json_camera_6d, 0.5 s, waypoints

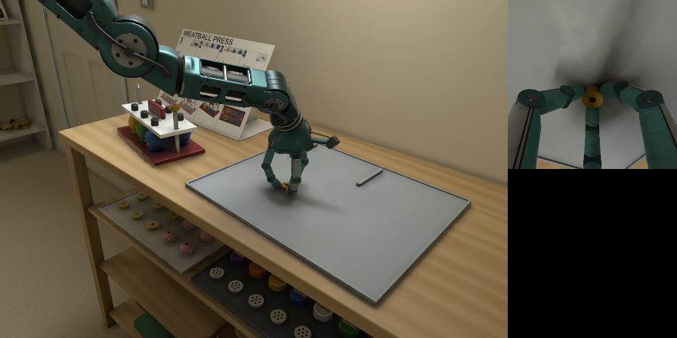R 77 35 885, -3 88 47, -72 30 -62, 25, tips 0 -21 152, 18 10 152, -18 10 152. Base. Camera 468, 3 -88 -47
{"arm": {"position": [0.077, 0.035, 0.885], "rotation": [0.693, 0.358, -0.626, -0.720, 0.304, -0.624], "gripper": 0.025, "thumb": [0.000, -0.021, 0.152], "index": [0.018, 0.010, 0.152], "middle": [-0.018, 0.010, 0.152]}, "base": [0.000, 0.000, 0.000]}

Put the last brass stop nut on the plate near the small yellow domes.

{"arm": {"position": [0.077, 0.035, 0.885], "rotation": [0.693, 0.358, -0.626, -0.720, 0.304, -0.624], "gripper": 0.004, "thumb": [0.000, -0.001, 0.142], "index": [-0.008, -0.005, 0.136], "middle": [0.007, -0.004, 0.137]}, "base": [0.000, 0.000, 0.000]}
